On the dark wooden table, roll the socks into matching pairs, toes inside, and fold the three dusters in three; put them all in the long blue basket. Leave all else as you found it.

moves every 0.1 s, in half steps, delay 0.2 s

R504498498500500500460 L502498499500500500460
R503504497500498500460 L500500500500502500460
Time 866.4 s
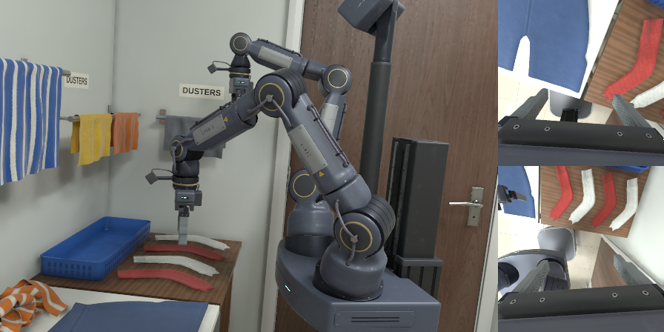C508 R495518623500600500484500599110e570483616 L467594547500600500483500599110e521496505

R501512493500496500460 L498500501500506500460
R496526486500494500500 L493502505500514500500
R493544479500490500460 L488506512500522500460
R492558475500486500464 L484508518500528500460
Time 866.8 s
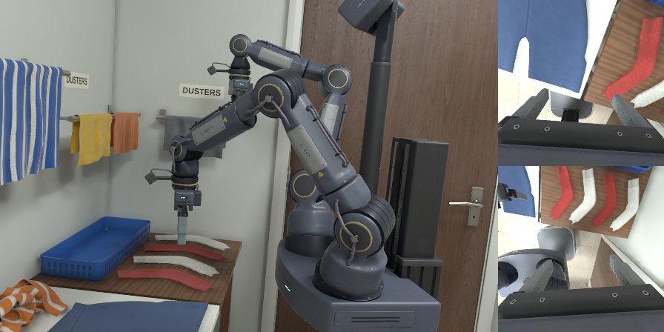C508 R495520622500600500482500598089e570483616 L467594547500600500486500599101e521497505

R491564473501484502500 L482508519501530502467
R492566471501482502500 L482508519501532502500
R491566469500482500500 L482508519500532500500
R489566470500482500500 L480508519500532500500
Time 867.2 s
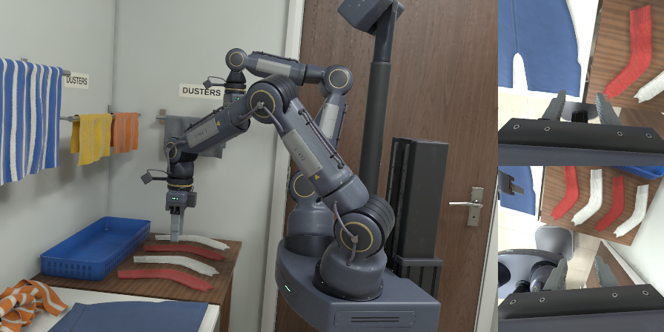C508 R492532617500600500472500596046e570483617 L463596551500600500506500600046e517500507

R489568470498482501500 L480508519500532500500
R490568472498482501500 L480508519501532502500
R490566472500484500500 L482508519500532500500
R489568470501484502500 L480508519500534500500
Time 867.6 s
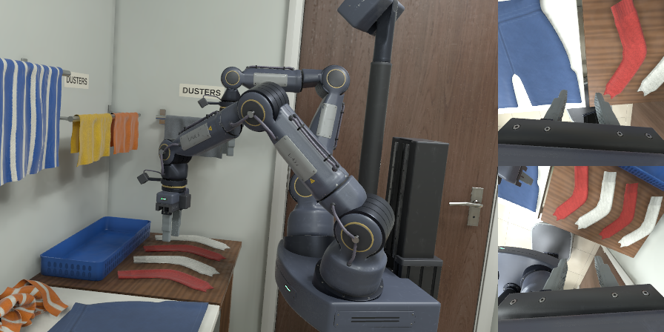C508 R490547612500600500460500592046e568483618 L459598555500600500529500596046e513505509

R489570470501482502500 L479510518500534500500
R489568470500482500500 L482508519503532501500
R490566472500484500500 L481508517501532502500
R490566472500484500500 L480508519500532500500
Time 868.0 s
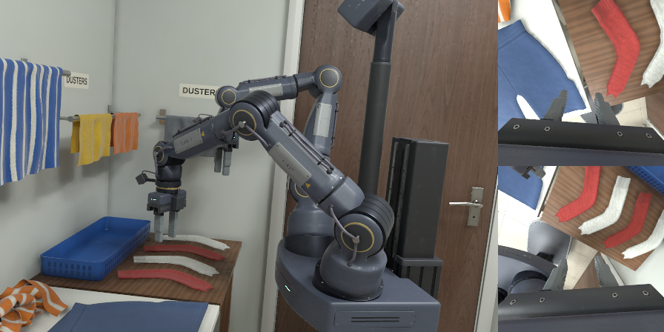C508 R487563605500600500448500585046e560483622 L454600560500600500553500585046e508511512

R490568472501482502500 L480508519500532500500
R489566470499482503500 L482508519500532500500
R491568469498482501500 L482508519501534502500
R490566472500484500500 L482508519501532502500
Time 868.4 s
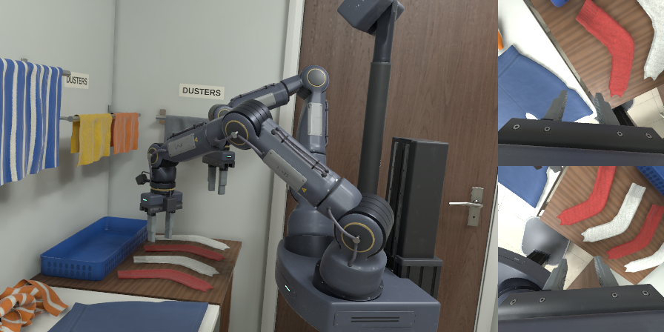C508 R484575600500600500439500579046e553484624 L450602563500600500569500573046e505515514

R489568470500484500500 L480508519500532500500
R489568470501482502500 L480508519500532500500
R489568470501482502500 L480508519500532500500
R490566472500482500500e424530511 L481508517501532502500
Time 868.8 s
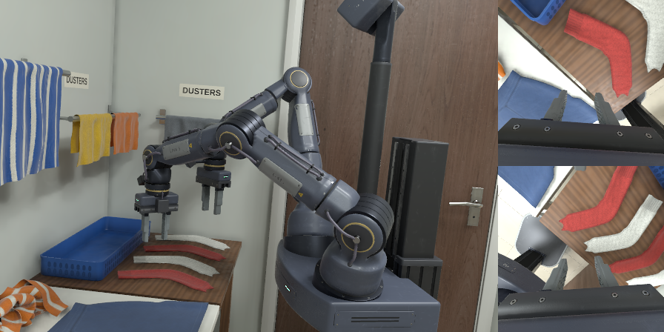C508 R482589595500600500430500571046e540486627 L445604568500600500584500555046e502521517

R491560473500484500500e430532508 L484508518501530502500
R493550479500488500500e441528505 L487506514500524500500
R496532484501492502500e461516499 L491504510500516500500
R499516492 L497500503500508500500
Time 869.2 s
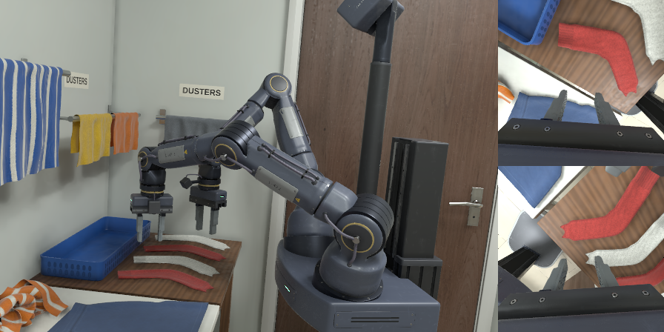C508 R479603589500600500422500562046e525492629 L441606572500600500594500535046e500528521

hold
hold
L501498497
hold
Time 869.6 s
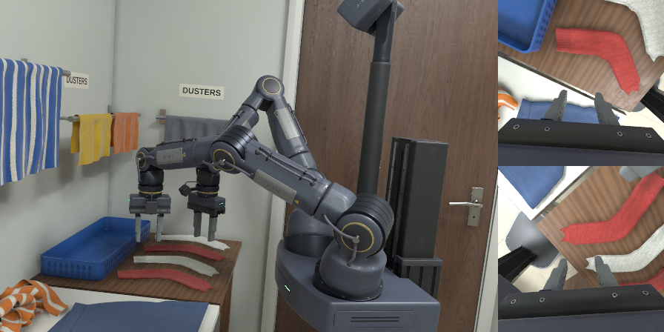C508 R479606588500600500420500561046e519494629 L440606573500600500595500530046e499531523

hold
hold
R504496498 L505498496
hold
L503496497
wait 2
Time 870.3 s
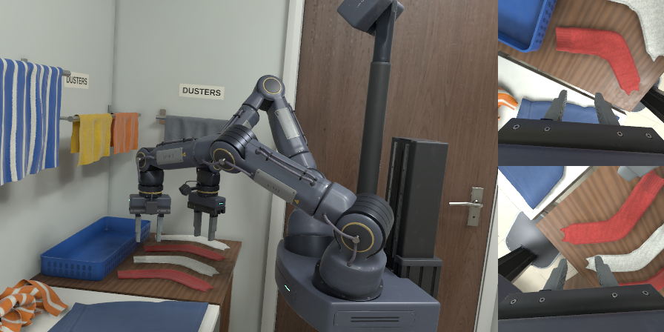C508 R479606588500600500420500561046e520494629 L440606572500600500595500530046e499530522

R503500497
R503498497500498500500 L503498497
R502498495 L502498495 B500500498
R501498493 L503498492 B500499497
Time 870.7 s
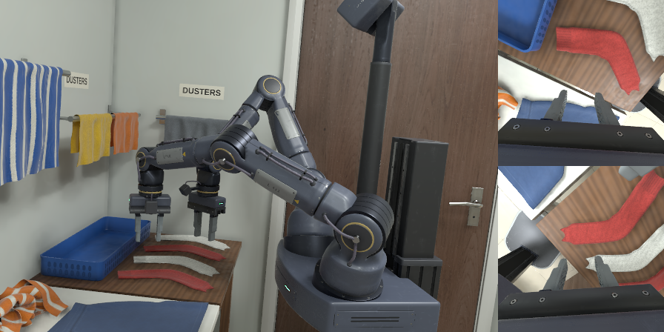C508 R479606588500600500420500560046e520494629 L440606572500600500595500530046e499530522

R501500491 L502498490 B500499496
R501498491500498500500 L503498486500498500500 B501499495
R500498489 L502500484500496500500 B501499494
R500498485500496500500 L503498481 B501499493
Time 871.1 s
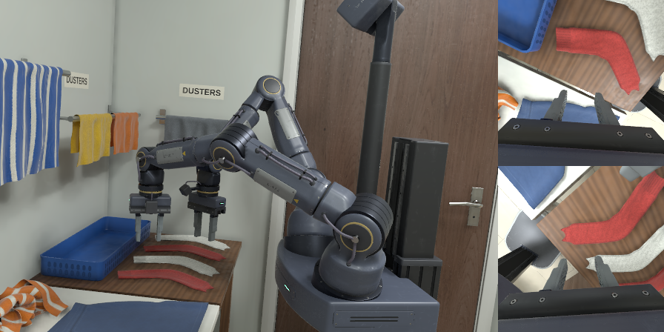C508 R479606588500600500420500560046e519495629 L441606572500600500595500530046e498529522

R500498485 L502498480501496502500 B500499492
R499498483500496500500 L501498478501496502500 B501499491
R498498481500496500500 L502498473500496500500 B501498490
R498500479500494500500 L502498473500496500500 B501498488
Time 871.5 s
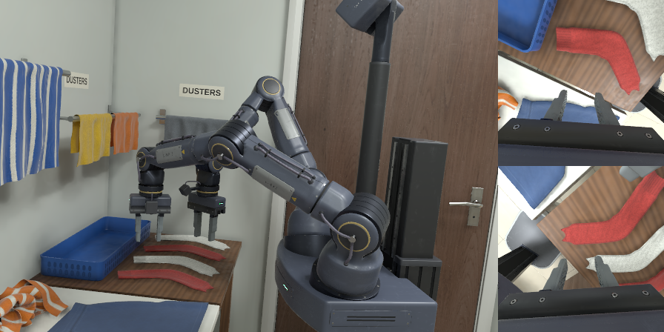C508 R479606588500600500420500560046e519495630 L441606572500600500595500530046e497527521

R500498478 L502498473500496500500 B501498487
R501498476501494502500 L502498469500494500500 B501498486
R497498473501494502500 L500498465500494500500 B501497486
R497500473500494500500 L502498464500494500500 B501497485
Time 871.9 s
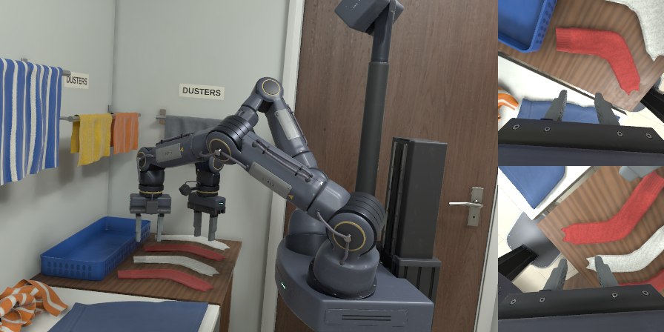C508 R479606588500600500420500560046e519496632 L440606572500600500595500530046e496525521

R499498472498494501500 L502498464500494500500 B502497484
R498498470500494500500 L502498460500492500500 B502497483
R497498467500492500500 L502500458500492500500 B501497483
R497500467500492500500 L501498456500492500500 B501497482
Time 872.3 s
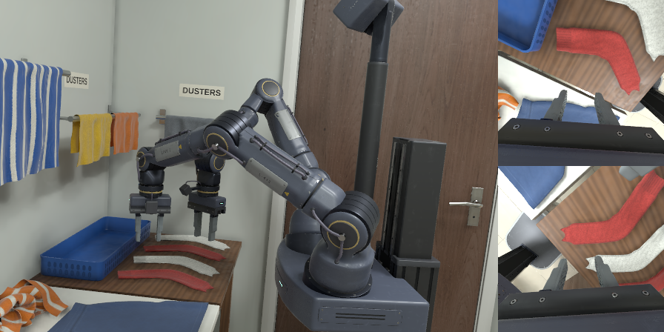C508 R479606588500600500420500560046e519497633 L440606572500600500595500530046e494522520

R498498464500492500500 L503498455500492500500 B502497480
R496498465500492500500 L502498454500492500500 B502496479
R495498463500492500500 L500500450500492500500 B502496479
R497500462500492500500 L501498452500492500500 B502496479
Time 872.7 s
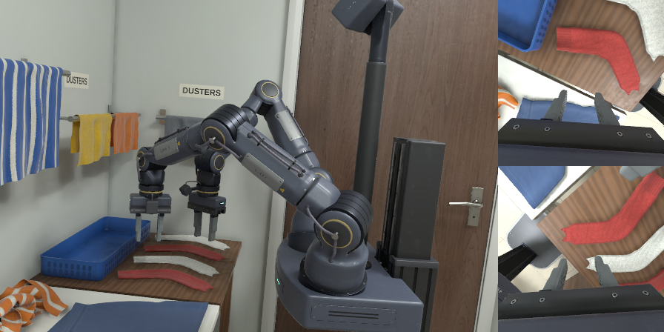C508 R479606588500600500420500560046e518498635 L440606572500600500595500530046e492518520

R496498460500492500500 L502496449500492500500 B502496478
R495498459500490500500 L501498447500492500500 B502496477
R496498460498490501500 L501498445500490500500 B502496476
R497498458501490502500 L501500445500490500500 B502496476
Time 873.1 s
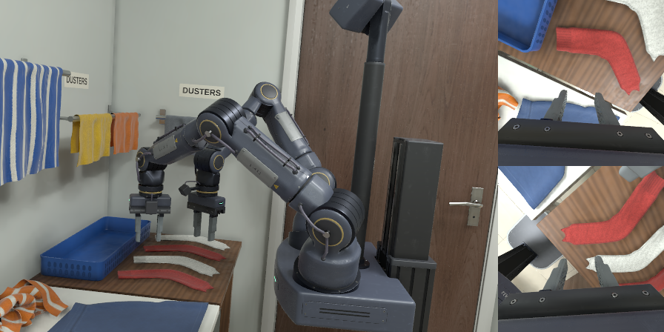C508 R479606588500600500420500560046e517500636 L440606572500600500595500530046e490516520

R497500458500490500500 L502498443500490500500 B502496475
R496500456500490500500 L502498445500490500500e502488460 B502496476
R494498455500490500500e471516484 L502498443500490500500 B502495474
R494498455500490500500 L502498443500490500500 B502495474
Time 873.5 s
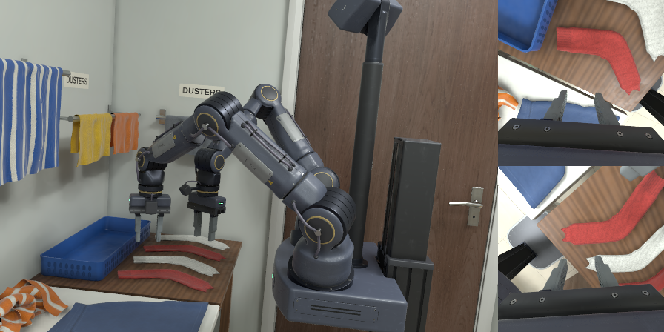C508 R479606588500600500420500560046e518502638 L440606572500600500595500530046e488511520

R495498457500490500500 L502498443500490500500 B502495474
R496500456498490501500 L501498441500490500500 B502496474
R496498454499490503500 L501498441500490500500 B502495474
R496500454500490500500 L503498440500490500500 B502495473
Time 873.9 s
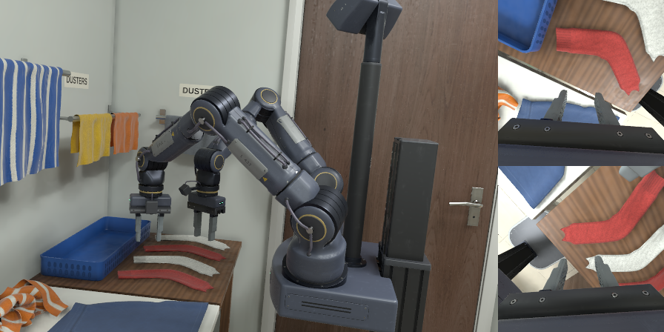C508 R479606588500600500420500560046e518504640 L441606572500600500595500530046e486509520

R496498454500490500500 L503500440500488500500 B502495473
R496500454500490500500 L501500441500488500500 B502496473
R496498454500488500500 L500498439500490500500 B503496474
R495498452500488500500 L502498438500490500500 B503495473
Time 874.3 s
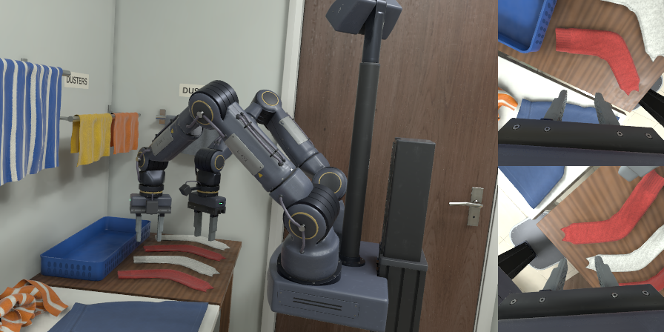C508 R479606588500600500420500561046e519506641 L441606572500600501595500530046e485505522

R494498455500490500500 L500498439500490500500 B502495473
R494500455500490500500 L503498440498490501500 B502495473
R496500456500490500500 L503498440498490501500 B502495474
R496498456499490503500 L502498443500490500500 B502495474
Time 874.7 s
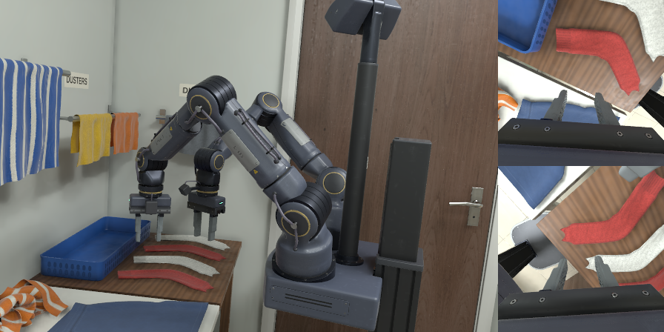C508 R479606588500600500420500561046e519507642 L440606572500600501595500530046e484503523

R496498456499488503500 L501500441500488500500 B502495473
R496498456500490500500 L502498443500488500500 B502496474
R495500457500490500500e475518476 L501498445500490500500 B502496475
R495500457500490500500 L500498444500490500500 B502496475
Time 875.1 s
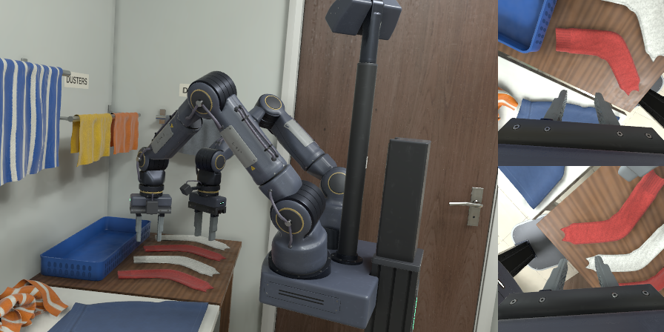C508 R479606588500600500420500560046e521509642 L441606572500600500595500530046e483500526

R496498460500490500500 L501498447500490500500 B502496476
R496498460500490500500 L503500446500490500500 B502496476
R495498459500490500500 L501498447500492500500 B502496476
R496500460500492500500 L502498449500492500500 B502496477
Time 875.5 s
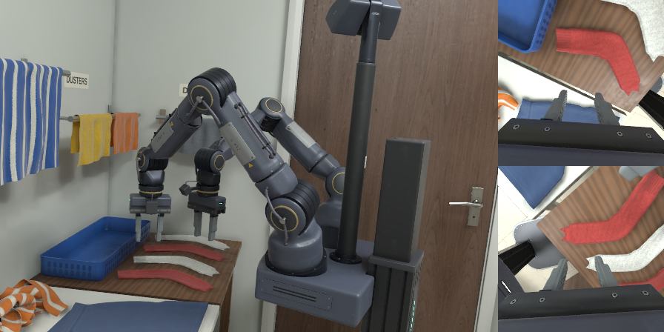C508 R479606588500600500420500560046e522512643 L441606572500600501595500530046e483498528

R497500462500492500500 L501498452500492500500 B502496477
R498498464498492501500 L501498452498490501500 B502496478
R496498465499490503500 L501498452498490501500 B502496479
R496498465501492502500 L502498454500492500500 B502496480
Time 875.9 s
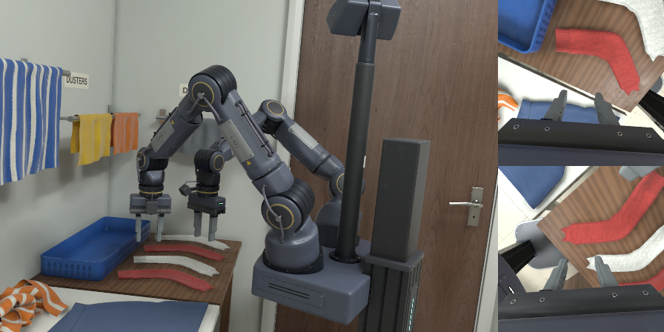C508 R479606588501600500421500561046e524513642 L441606573500600501596500530046e483496530

R498498466500492500500 L503498455500492500500 B502496480
R497498468500492500500 L502498458500494500500 B502497480
R498500470500492500500 L503498462500494500500 B502497481
R496498471500494500500 L501498462500494500500 B501497483
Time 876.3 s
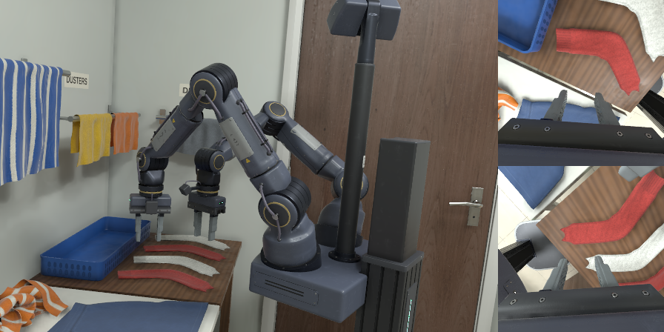C508 R479606588500600500420500561046e525515642 L441606572500600501595500530046e484495532

R499498472498494501500 L502498464500492500500 B501497484
R501498476498494501500 L503498466500494500500 B501497485
R498498475500494500500 L501498467498494501500 B502497485
R497500477500494500500 L500498470498494501500 B501498486
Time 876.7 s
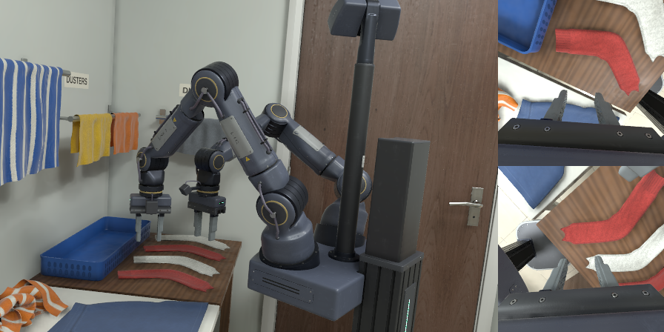C508 R479606588500600500420500561046e527516642 L441606573500600501595500530046e484494534

R500500478 L502498473500494500500 B501498487
R500498480501496502500 L502498475500496500500 B501498488
R501498482501496502500 L503498477500496500500 B501498489
R499500487500496500500e491510493 L502498480500496500500 B501498490
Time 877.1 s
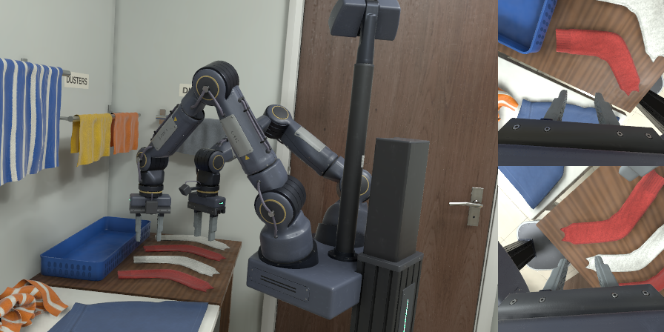C508 R479606588500600500421500561046e528517642 L440606573500600501595500530046e484493536

R499500487500496500500e491512495 L502498480 B501498492
R501498487500496500500 L502498484500498500500 B501499493
R502498488 L503498488500498500500 B500499494
R500498489500498500500 L502498488500496500500 B500499494
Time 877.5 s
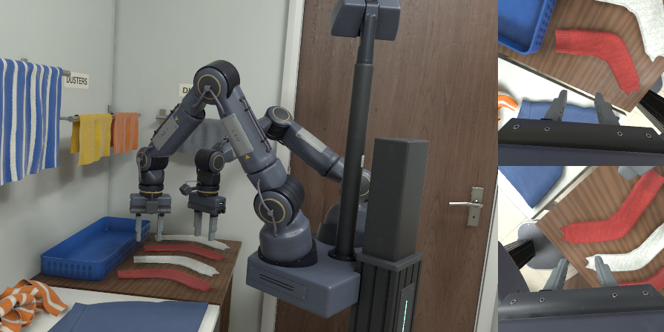C508 R479606589500600500420500561046e529519642 L441606573500600500596500529046e485492538

R501498493 L502498490 B500499495
R503498497 L502498495 B501500497
R503498497 L502498495 B500500498
hold
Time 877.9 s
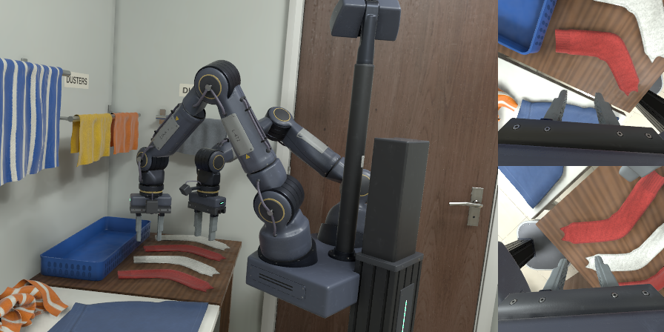C508 R479606589500600500421500561046e529519641 L441606573500600501596500530046e485492539

L504498498
hold
hold
L500504504
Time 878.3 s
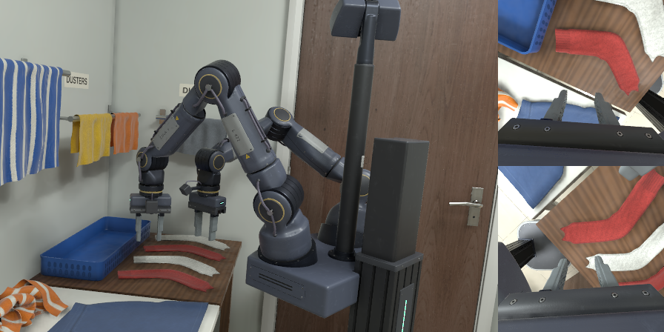C508 R479606588500600500421500561046e530519641 L441606573500600501596500529046e485492539

L493510509
L483526522
L475540533
L470554541
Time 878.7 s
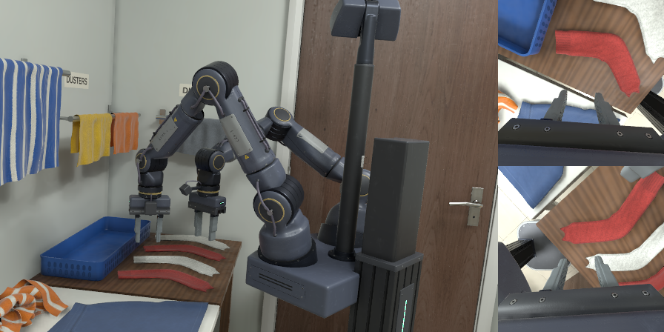C508 R479606588500600500421500561046e530519641 L439608575500600500596500529046e482494541

L464556544
L465556545
L465556545499498503500
L468554542
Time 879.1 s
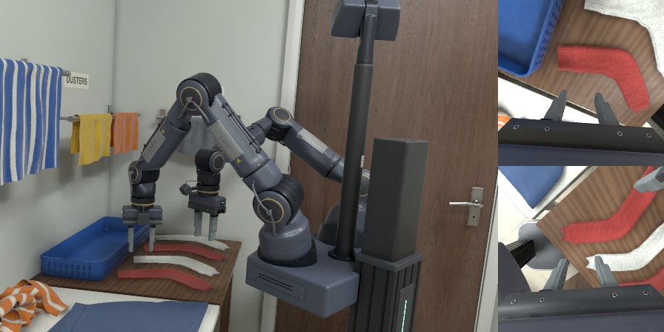C508 R479606588500600500421500561046e530519641 L433619582501600500596499529046e474500547

L470548537
L479532526
L489518515
L499506507
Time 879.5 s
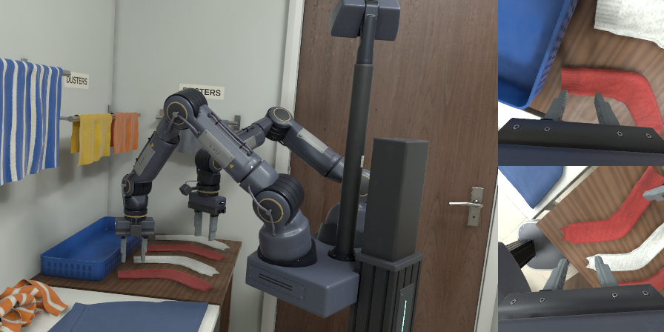C508 R479606588500600500421500561046e530519641 L425630591500600500595500530046e463512557

L501500502
L502498499500500500500
L502498499
hold
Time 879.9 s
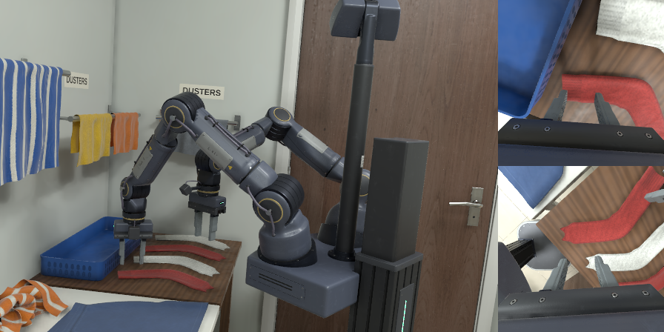C508 R479606588500600500421500561046e530519641 L425631592500600500595500530046e463513558

R506504498
R509514492498498496500e496500484
R517530484499496492500e493498468
R521544478498494490500e491498454
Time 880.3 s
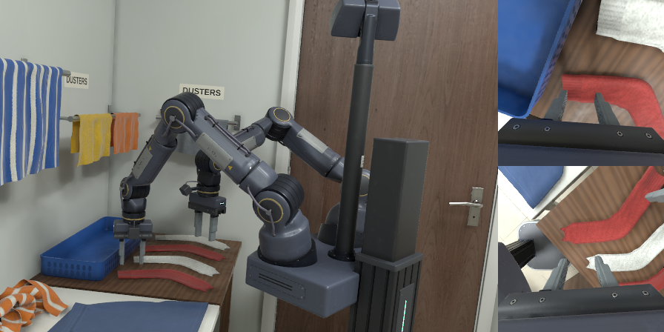C508 R480607588500600500421500561046e530519641 L425631592500600500595500530046e463513558

R522554475498496490500e491498443
R518560477498496490500e491498432
R514560481497498493500e493496423
R503556488499500498500e499496420
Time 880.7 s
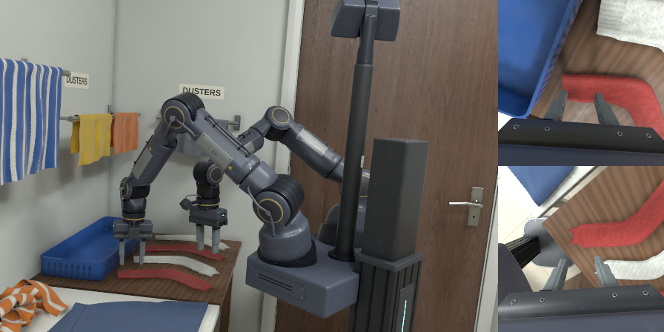C508 R483618583509600499419508558046e528518629 L425631592500600500595500530046e463513558

R493548494500502504500e503498420
R485538500501504508500e505500426
R476526506503504512500e508500433
R475516507503502512500e509502444
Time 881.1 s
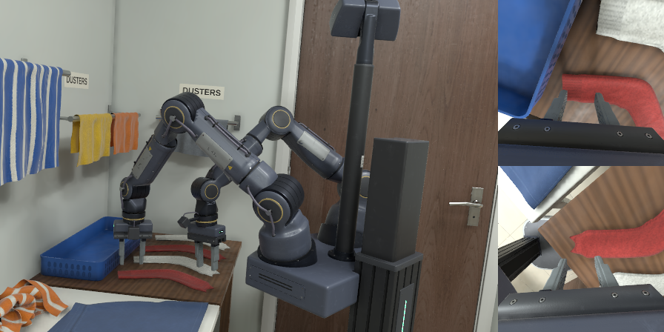C508 R483627581508600498419508559046e527517617 L425631592500600500595500530046e463513558

R479510507503502512500e506502458
R486504504e504500474
hold
hold
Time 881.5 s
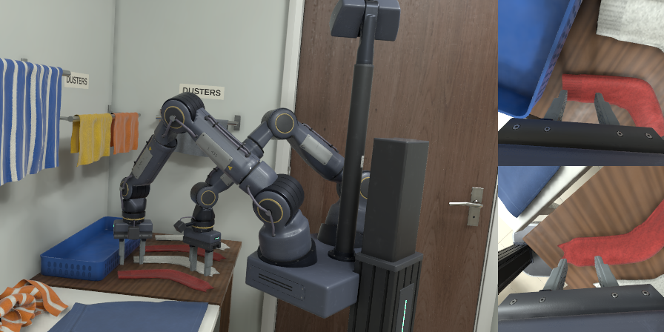C508 R478631583501600500420501560046e529517604 L425631592500600500595500530046e463513558

hold
R503498501
hold
R503498503
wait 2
R503498501
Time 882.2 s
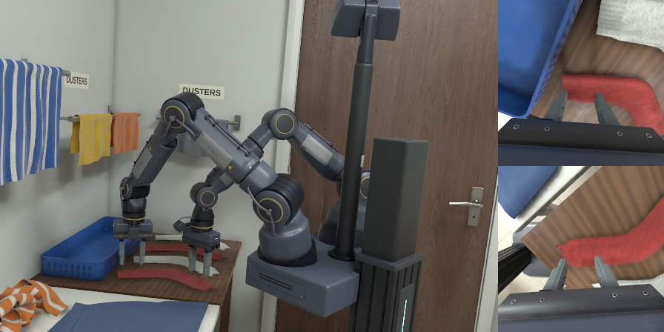C508 R477631583501600500420500560046e529517604 L425631592500600500595500530046e463513558

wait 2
R503502501 L502500499
R503506501 L502504499
R504516500 L503514501
R504524498499500503500 L503522501
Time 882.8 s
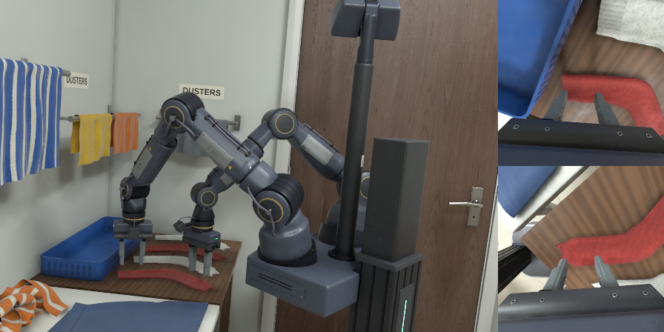C508 R477631583501600500420500560046e529517604 L425631592500600500595500530046e463513558

R504528498 L502528499
R503526501 L502526499
R503520501 L503518501
R502512499 L503508501
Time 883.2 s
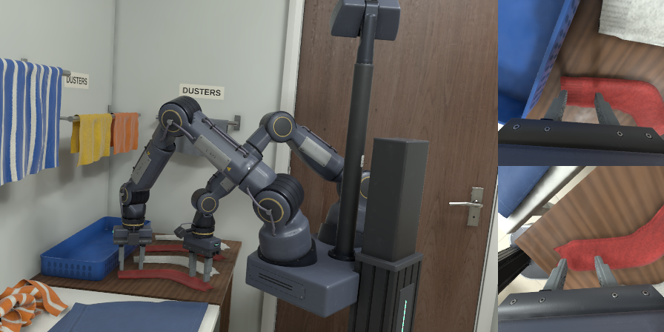C508 R478637583500600500420500560046e527520604 L425637592500600500595500530046e460516560

hold
hold
R503498501
hold
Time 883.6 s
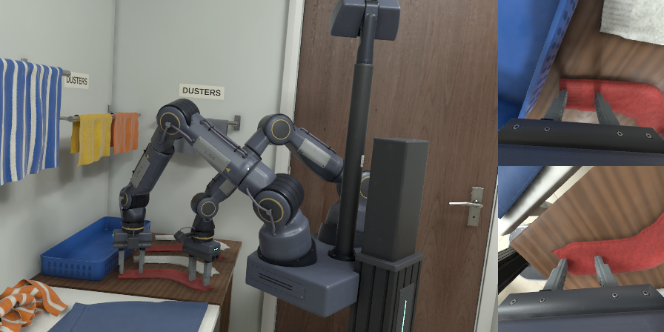C508 R478639583500600500420500560046e527522603 L425639592500600500595500530046e460517560

hold
hold
L503498501
L505498502
hold
hold
L503498501
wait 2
R502500499 L502500499
R502504499 L502502499
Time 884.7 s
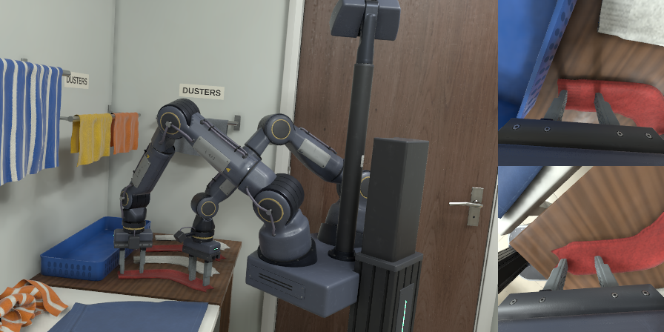C508 R478639583500600500420500560046e527522603 L425639593500600500595500530046e460517561

R502506499 L502504499
R503506501 L503504501
R503504501 L503502501
R503504501 L503502501
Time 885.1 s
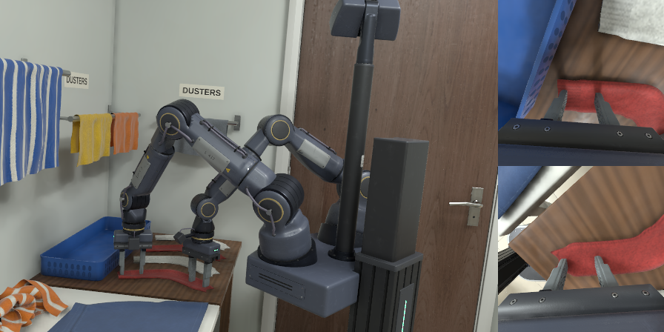C508 R478640583500600500420500560046e526522603 L425639592500600500595500530046e460517561

R503504501 L502502499
R503504501 L502504499
R503504501 L502504499
R503506501 L503504501
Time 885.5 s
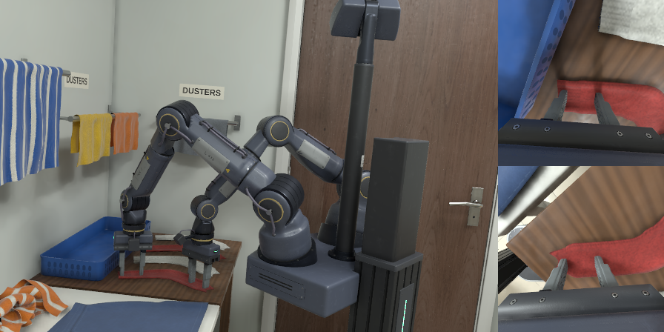C508 R478641583500600500420500560046e526523603 L425640593500600500595500530046e459518561

R503504501
L502504499
hold
hold
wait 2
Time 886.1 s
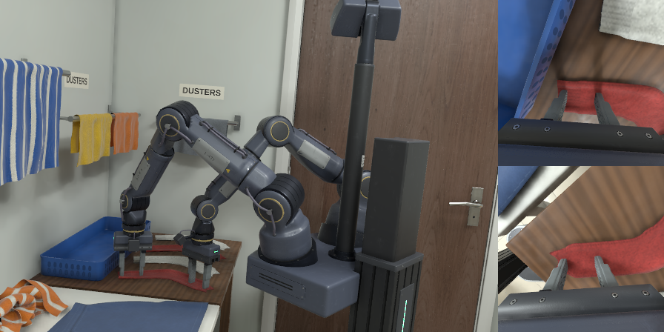C508 R478641583499600500420500560046e526523603 L425641593500600500595500530046e459519561

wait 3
R503504501500500500490 L503504501500500500490
R499504503500500500490 L507504501500500500490
R496504506500500500490 L512502503500500500490
R491502510 L517502504
R491502510500500500490 L519502505500500500490
R489504511500500500490 L519502505500500500490
R491502510500500500490 L519502505500500500490
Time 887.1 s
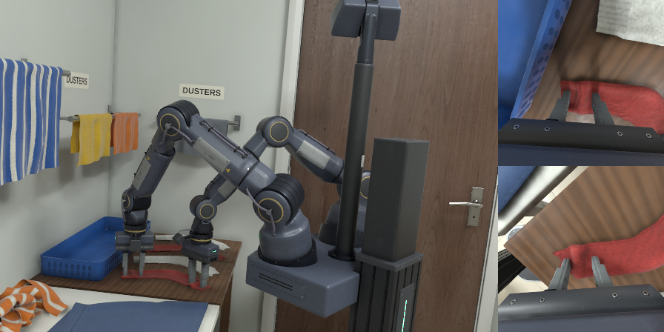C508 R476641584500600499420500560036e525524604 L426641593500600500595500530036e459518562

R492502508501500502490
R499504503500500500492 L509502501500500500490
R503504501500500500492 L504504498500500500490
L504502498500500500490
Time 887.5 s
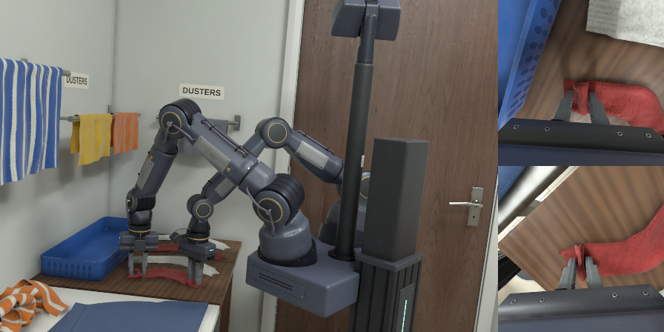C508 R474641586499600500420500560016e525525605 L429641594500600500595500530026e460517563

R503504501500500500495 L504502498500500500492
L504504498500500500493
hold
hold
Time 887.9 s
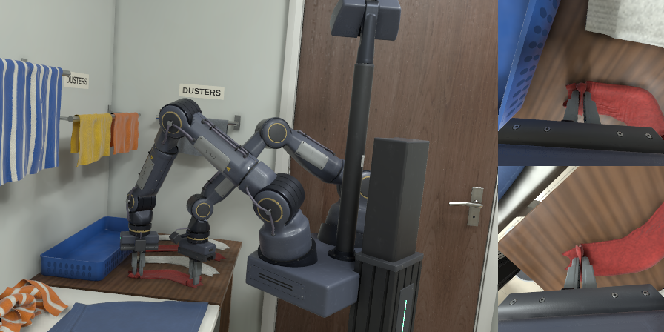C508 R474641586499600500420500560003e525525605 L429641594500600500595500530004e460517563

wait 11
R504502500 L502502499
R504494500 L502496499
R504484500 L502484499
R502464499 L504464498
R502444499 L504444500
